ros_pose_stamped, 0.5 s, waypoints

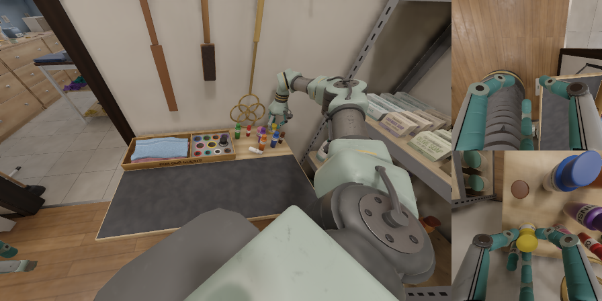R 475 -640 55, 0 0 -100, 75 67 0, 31, tips 0 -23 147, 20 12 146, -21 12 147. L 390 300 145, 18 1 -98, 98 1 18, 48, tips 0 32 147, 27 -16 147, -28 -16 147. Base. Head -36 46. Camera 90 -48 546, 56 -40 -72, -58 -81 0
right_pose: {position: {x: 0.4747, y: -0.6395, z: 0.0555}, orientation: {x: -0.408, y: -0.913, z: 0.000, w: 0.001}}
right_gripper: {position: 0.0309}
right_thumb: {thumb_x: 0.0000, thumb_y: -0.0228, thumb_z: 0.1466}
right_index: {index_x: 0.0205, index_y: 0.0119, index_z: 0.1462}
right_middle: {middle_x: -0.0207, middle_y: 0.0117, middle_z: 0.1467}
left_pose: {position: {x: 0.3896, y: 0.3000, z: 0.1450}, orientation: {x: 0.701, y: 0.708, z: 0.066, w: 0.061}}
left_gripper: {position: 0.0479}
left_thumb: {thumb_x: 0.0000, thumb_y: 0.0317, thumb_z: 0.1466}
left_index: {index_x: 0.0274, index_y: -0.0157, index_z: 0.1469}
left_middle: {middle_x: -0.0280, middle_y: -0.0164, middle_z: 0.1471}
base: {forward: 0.0000, left: 0.0000, turn_left: 0.000}
head: {pan: -0.621, tilt: 0.800}

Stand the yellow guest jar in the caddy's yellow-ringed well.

right_pose: {position: {x: 0.4655, y: -0.6310, z: 0.1279}, orientation: {x: -0.365, y: -0.931, z: -0.001, w: 0.001}}
right_gripper: {position: 0.0161}
right_thumb: {thumb_x: 0.0000, thumb_y: -0.0165, thumb_z: 0.1444}
right_index: {index_x: 0.0135, index_y: 0.0074, index_z: 0.1431}
right_middle: {middle_x: -0.0124, middle_y: 0.0073, middle_z: 0.1434}
left_pose: {position: {x: 0.3895, y: 0.3003, z: 0.1450}, orientation: {x: 0.701, y: 0.708, z: 0.065, w: 0.062}}
left_gripper: {position: 0.0480}
left_thumb: {thumb_x: 0.0000, thumb_y: 0.0319, thumb_z: 0.1466}
left_index: {index_x: 0.0274, index_y: -0.0155, index_z: 0.1470}
left_middle: {middle_x: -0.0272, middle_y: -0.0158, middle_z: 0.1470}
base: {forward: -0.0001, left: -0.0001, turn_left: 0.001}
